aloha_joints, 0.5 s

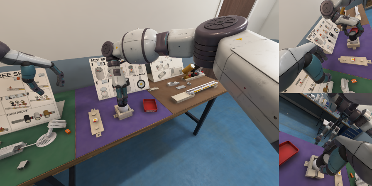R joints 141 15 -111 72 -41 104 49, 728 -1 923, -1 2 -100, -100 -7 1, 48, tips 22 23 153, 34 91 154, 9 92 155. L joints 120 67 -63 109 90 -74 7, 725 311 1028, -1 0 -100, -82 57 1, 58, tips 21 -19 153, 33 -97 154, 9 -98 154. Torso joints 292. Base. Camera 262 -16 1260, 82 -15 -56, -18 -98 0
[2.088, 1.174, -1.107, 1.897, 1.577, -1.298, 0.119, 0.48, 0.021, -0.019, 0.153, 0.033, -0.097, 0.154, 0.009, -0.098, 0.154, 2.468, 0.262, -1.936, 1.264, -0.720, 1.807, 0.861, 0.40, 0.022, 0.023, 0.153, 0.034, 0.091, 0.154, 0.009, 0.092, 0.155, 0.292, 0.000, 0.000, 0.000]

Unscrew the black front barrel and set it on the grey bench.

[2.089, 1.173, -1.106, 1.896, 1.577, -1.299, 0.120, 0.49, 0.021, -0.019, 0.153, 0.034, -0.098, 0.155, 0.009, -0.098, 0.155, 2.560, 0.171, -1.989, 1.459, -1.176, 1.937, -0.043, 0.28, 0.022, 0.042, 0.149, 0.033, 0.082, 0.153, 0.009, 0.081, 0.152, 0.291, 0.000, 0.000, 0.001]
